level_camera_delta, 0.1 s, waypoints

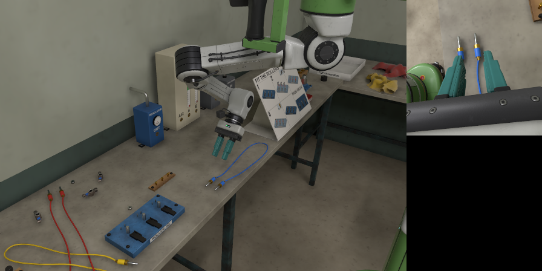R 65 700 1084, -37 76 -53, -82 0 57, 30. Base. Camera 798, 0 49 87, 100 0 0

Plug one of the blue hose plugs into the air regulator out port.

R499506497500502500500 B500500500
